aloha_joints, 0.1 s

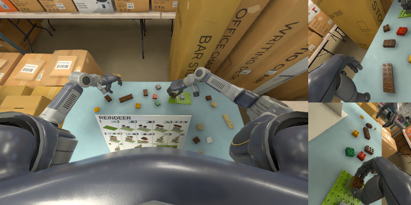R joints 50 56 -102 72 98 -54 -74, 456 -138 829, -1 1 -100, 7 100 1, 26, tips 16 26 124, 24 67 125, 7 67 125, -10 43 56, -22 42 51. L joints 79 48 -96 94 61 -53 -22, 472 250 891, 0 -1 -100, -82 58 -1, 60, tips 15 -9 124, 24 -84 126, 6 -84 125, -10 -40 66, -22 -39 59. Torso joints 671. Base. Head 0 66. Camera 93 0 1509, 41 0 -91, 0 -100 0
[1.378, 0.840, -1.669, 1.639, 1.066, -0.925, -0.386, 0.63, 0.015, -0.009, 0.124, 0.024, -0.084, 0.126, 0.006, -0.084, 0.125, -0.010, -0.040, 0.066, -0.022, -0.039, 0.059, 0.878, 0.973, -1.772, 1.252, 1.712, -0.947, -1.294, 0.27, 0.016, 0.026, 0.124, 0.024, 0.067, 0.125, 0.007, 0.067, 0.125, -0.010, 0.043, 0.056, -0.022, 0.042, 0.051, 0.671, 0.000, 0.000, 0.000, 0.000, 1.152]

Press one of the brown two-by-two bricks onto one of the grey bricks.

[1.377, 0.840, -1.668, 1.638, 1.067, -0.925, -0.386, 0.63, 0.015, -0.009, 0.124, 0.024, -0.084, 0.125, 0.006, -0.084, 0.125, -0.010, -0.040, 0.066, -0.021, -0.039, 0.059, 0.877, 0.970, -1.772, 1.247, 1.711, -0.946, -1.297, 0.11, 0.019, 0.057, 0.112, 0.022, 0.050, 0.120, 0.006, 0.051, 0.118, -0.011, 0.042, 0.056, -0.021, 0.041, 0.051, 0.671, 0.000, 0.000, 0.000, 0.000, 1.151]
